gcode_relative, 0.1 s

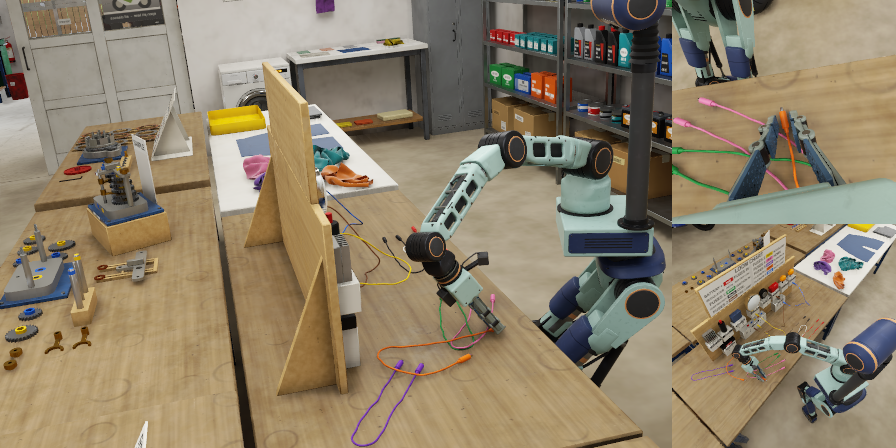R 285 459 26, -49 -29 -82, -51 86 0, 22. Base. Camera 267 1979 855, 22 -91 -34, -97 -20 -10

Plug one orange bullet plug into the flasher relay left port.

G91 G1 X0.0 Y0.0 Z0.0 A0.0 B0.0 C-0.3 S0.0
